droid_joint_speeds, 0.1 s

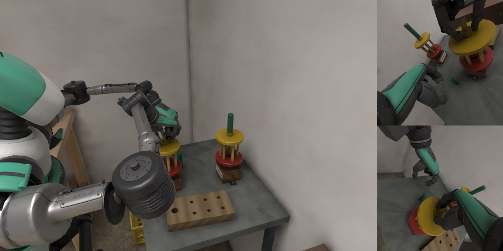R joints 116 26 -88 111 -109 74 -117, 484 63 220, 2 1 -100, 90 44 2, 18, tips 15 31 124, 24 64 125, 7 64 125, -10 43 56, -22 41 51. L joints 100 67 -82 108 94 -59 -5, 543 203 161, 0 0 -100, -70 71 0, 36, tips 15 -21 124, 23 -72 126, 6 -72 125, -10 -40 66, -22 -39 60. Torso joints 172. Base. Camera 296 -659 687, 32 81 -48, 92 -39 -4

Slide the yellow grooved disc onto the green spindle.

[0.00, 0.00, 0.00, 0.00, 0.00, 0.00, 0.00, 0.96, 0.000, -0.081, 0.025, 0.005, 0.040, 0.010, 0.000, 0.045, 0.015, 0.000, 0.000, 0.000, 0.000, 0.000, 0.000, -0.11, -0.19, -0.06, -0.10, -0.16, 0.14, 0.09, 0.62, 0.000, 0.000, 0.000, 0.000, 0.000, 0.000, 0.000, 0.000, 0.000, 0.000, 0.000, 0.000, 0.000, 0.000, 0.000, 0.000, 0.000, 0.000, 0.00]
